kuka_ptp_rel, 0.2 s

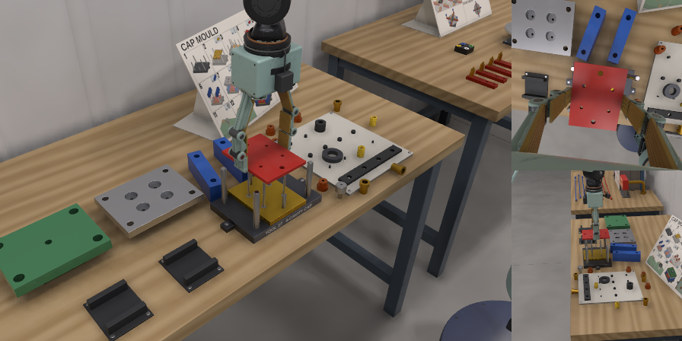R joints 48 33 100 1 47 41, 547 -569 155, 2 0 -100, -100 0 -2, 115. Torso joints 56. Camera 1166 99 780, -53 -60 -60, -75 66 0

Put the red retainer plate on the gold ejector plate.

PTP_REL {A1 0.59, A2 0.77, A3 1.60, A4 0.02, A5 -2.38, A6 -0.61}
GRIP(105.7)
